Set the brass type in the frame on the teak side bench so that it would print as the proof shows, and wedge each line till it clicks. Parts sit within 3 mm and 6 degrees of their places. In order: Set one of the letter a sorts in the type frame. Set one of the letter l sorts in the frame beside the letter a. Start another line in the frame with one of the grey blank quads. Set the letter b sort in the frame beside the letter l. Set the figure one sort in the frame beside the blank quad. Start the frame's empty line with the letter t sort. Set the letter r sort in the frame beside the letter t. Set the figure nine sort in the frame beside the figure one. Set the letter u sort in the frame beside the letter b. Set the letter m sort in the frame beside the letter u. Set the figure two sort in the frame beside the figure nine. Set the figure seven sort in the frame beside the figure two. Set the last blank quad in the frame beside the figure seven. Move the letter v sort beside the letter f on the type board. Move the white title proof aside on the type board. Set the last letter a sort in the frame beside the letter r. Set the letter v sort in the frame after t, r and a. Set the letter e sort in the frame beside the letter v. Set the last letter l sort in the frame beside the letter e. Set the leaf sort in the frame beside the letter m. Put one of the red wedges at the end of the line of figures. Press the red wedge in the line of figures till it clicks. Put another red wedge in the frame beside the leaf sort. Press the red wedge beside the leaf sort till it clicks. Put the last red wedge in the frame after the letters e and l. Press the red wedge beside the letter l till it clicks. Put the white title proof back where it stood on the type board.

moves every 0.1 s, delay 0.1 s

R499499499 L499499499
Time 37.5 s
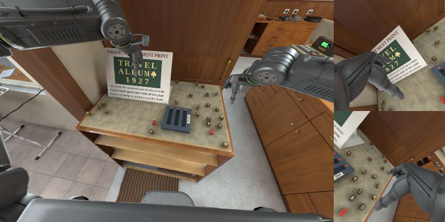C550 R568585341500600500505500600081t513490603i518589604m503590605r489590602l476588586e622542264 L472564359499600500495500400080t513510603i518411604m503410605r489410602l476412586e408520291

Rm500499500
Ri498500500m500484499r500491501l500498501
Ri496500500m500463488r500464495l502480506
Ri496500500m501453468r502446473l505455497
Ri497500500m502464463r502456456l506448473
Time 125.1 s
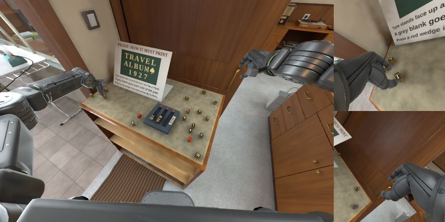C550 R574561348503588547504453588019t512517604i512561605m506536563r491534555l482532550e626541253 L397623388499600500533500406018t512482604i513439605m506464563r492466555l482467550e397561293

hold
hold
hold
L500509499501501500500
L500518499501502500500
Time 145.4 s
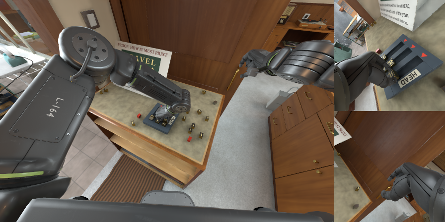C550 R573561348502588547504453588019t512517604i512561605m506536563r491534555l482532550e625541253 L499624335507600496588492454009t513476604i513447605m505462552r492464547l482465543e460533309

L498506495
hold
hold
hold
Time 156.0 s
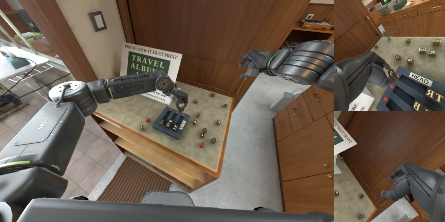C550 R573561348502588547504453588019t512517604i512561605m506536563r491534555l482532550e625541253 L521614346506598480413496451008t512475604i513445605m506462553r491465547l482465543e430564310

hold
hold
hold
L496496497500508499500
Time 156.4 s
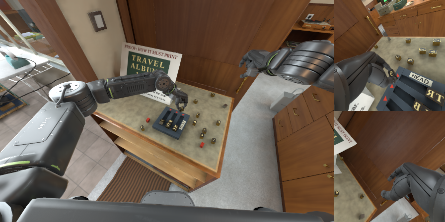C550 R574561348503588547504453588019t512517604i512561605m506536563r491534555l482532550e626541253 L521614346507598480413496451008t512475604i513445605m506462553r491465547l482465543e431564310

L493494496499516499500
L488495495499522498500
L485499494498525498500
L482502494498526498500
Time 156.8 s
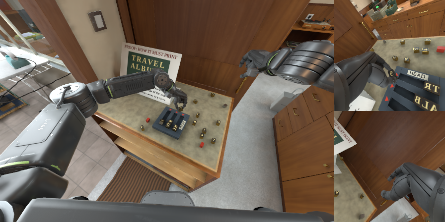C550 R574561348503588547504453588019t512517604i512561605m506536563r491534555l482532550e626541253 L518613345504598478405497469008t512475604i513445605m506462553r491465547l482465543e430567310

L481504494498526498500
L480504494498526498500
L478505493499526498500
L476505493499526498500e502501500
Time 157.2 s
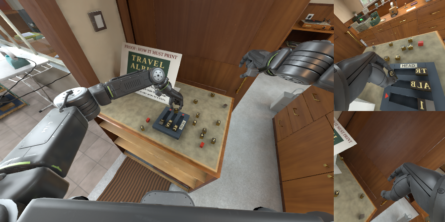C550 R574561348502588547504453588019t512517604i512561605m506536563r491534555l482532550e626541253 L512614343499597476400498498008t512475604i513445605m506462553r491465547l482465543e431571309

L475506493499525499500e503494502
L474506493499525499500e503488503
L473506493499525500500e504486503
L475508493499526500500e509487504
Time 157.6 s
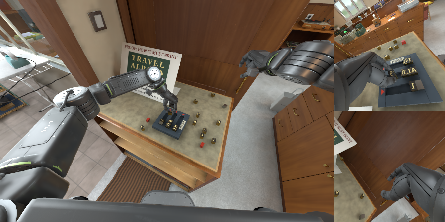C550 R574561348503588547504453588019t512517604i512561605m506536563r491534555l482532550e626541253 L504616341494597476403500526008t512475604i513445605m506462553r491465547l482465543e431568310

L479510494500524500500e512487505
L486508495500518500500e511490504
hold
hold
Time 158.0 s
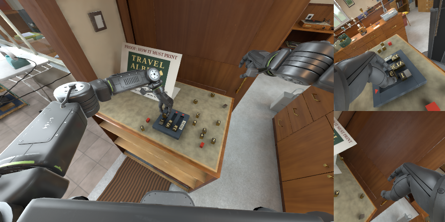C550 R574561348503588547504453588019t512517604i512561605m506536563r491534555l482532550e626541253 L498619340489597477411501546008t512475604i513445605m506462553r491465547l482465543e433565311

hold
hold
hold
L499507499502499506500e506495501
L499513498503499510500e510491502
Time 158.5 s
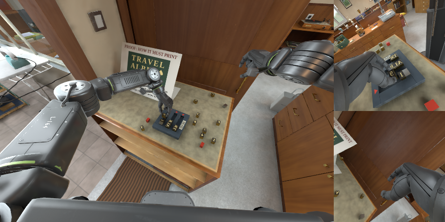C550 R574561348503588547504453588019t512517604i512561605m506536563r491534555l482532550e626541253 L498620340487597478412499547008t512475604i513445605m506462553r491465547l482465543e434564311

L499514498503499509500e511490503
L499511498e508493502
L500506498500500500500e507496502
L500504498499500497500e505500502
